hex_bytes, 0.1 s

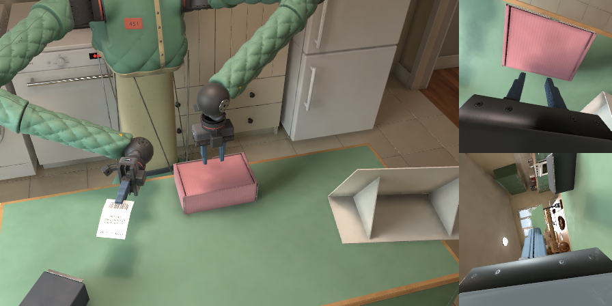R -274 928 860, -10 1 -99, 0 100 0, 0. L -24 902 1015, 0 100 0, 96 0 29, 40. Base. Camera 1092, 2 66 75, 100 -3 0

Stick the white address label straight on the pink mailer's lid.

7288046E281677C80AFFF800800800800800800A1E800800800
